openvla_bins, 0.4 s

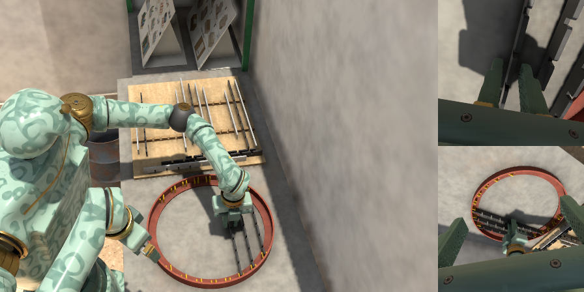R -186 213 971, 11 48 87, -80 -48 36, 110. L 34 235 1347, -3 68 74, 99 -10 14, 20. Base. Camera 1176, 3 -68 -74

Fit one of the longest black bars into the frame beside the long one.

128 128 128 128 128 128 255 130 91 110 131 127 129 39 128 128 128
